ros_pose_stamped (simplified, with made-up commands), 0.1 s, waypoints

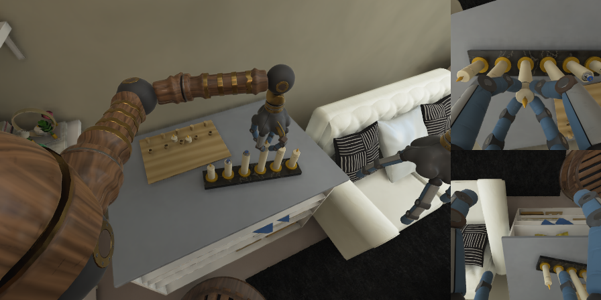R 584 -340 277, 1 -1 -100, 0 100 -1, 195, tips 0 -110 179, 109 0 179, 0 109 179, -109 0 179. L 657 80 203, 0 0 -100, -97 22 0, 25, tips 0 22 178, 23 1 178, -1 -23 178, -21 0 178. Base. Head 22 50. Camera 108 27 806, 59 24 -77, 37 -93 0
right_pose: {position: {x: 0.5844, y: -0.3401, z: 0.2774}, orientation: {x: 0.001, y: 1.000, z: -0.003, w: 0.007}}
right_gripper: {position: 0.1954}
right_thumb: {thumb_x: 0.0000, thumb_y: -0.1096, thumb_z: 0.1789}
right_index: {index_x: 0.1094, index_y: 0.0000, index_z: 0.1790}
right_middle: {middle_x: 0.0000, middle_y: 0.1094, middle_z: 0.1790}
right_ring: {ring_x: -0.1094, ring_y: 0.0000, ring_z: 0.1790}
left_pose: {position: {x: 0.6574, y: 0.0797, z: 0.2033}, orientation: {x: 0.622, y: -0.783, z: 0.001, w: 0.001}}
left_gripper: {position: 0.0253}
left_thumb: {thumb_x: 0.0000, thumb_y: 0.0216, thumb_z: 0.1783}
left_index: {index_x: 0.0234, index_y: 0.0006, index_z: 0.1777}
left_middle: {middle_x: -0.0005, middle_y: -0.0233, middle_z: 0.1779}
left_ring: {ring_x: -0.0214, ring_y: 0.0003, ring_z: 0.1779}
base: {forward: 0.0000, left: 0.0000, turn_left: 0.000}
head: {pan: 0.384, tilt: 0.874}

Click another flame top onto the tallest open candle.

right_pose: {position: {x: 0.5838, y: -0.3403, z: 0.2781}, orientation: {x: 0.001, y: 1.000, z: -0.002, w: 0.005}}
left_pose: {position: {x: 0.6572, y: 0.0803, z: 0.2055}, orientation: {x: 0.623, y: -0.783, z: 0.000, w: 0.000}}
left_gripper: {position: 0.0097}
left_thumb: {thumb_x: 0.0000, thumb_y: 0.0117, thumb_z: 0.1733}
left_index: {index_x: 0.0091, index_y: -0.0002, index_z: 0.1706}
left_middle: {middle_x: 0.0000, middle_y: -0.0089, middle_z: 0.1704}
left_ring: {ring_x: -0.0065, ring_y: 0.0000, ring_z: 0.1701}
base: {forward: 0.0001, left: 0.0002, turn_left: 0.000}
head: {pan: 0.381, tilt: 0.875}
